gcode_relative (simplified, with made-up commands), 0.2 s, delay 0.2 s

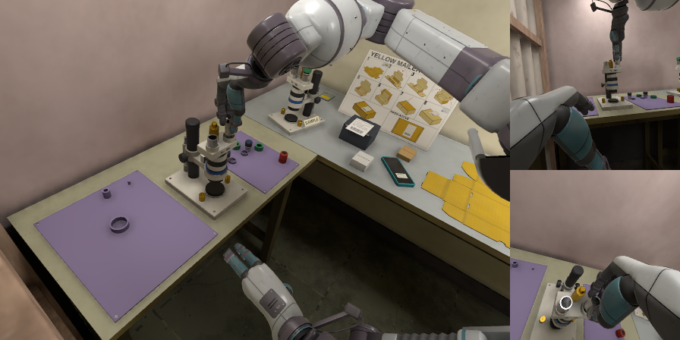R 660 -199 249, 0 1 -100, 77 -64 0, 16, tips 21 38 153, 34 74 155, 9 75 154. L 458 18 31, 32 -60 -73, -89 9 -46, 119, tips 21 14 152, 30 -130 154, 6 -130 154. Base. Camera 402 366 636, 22 -72 -65, -91 -39 13

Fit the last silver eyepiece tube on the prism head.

T1 G91 G1 X-0.2 Y-0.2 Z-4.9 A0.0 B0.0 C0.0 S1.0
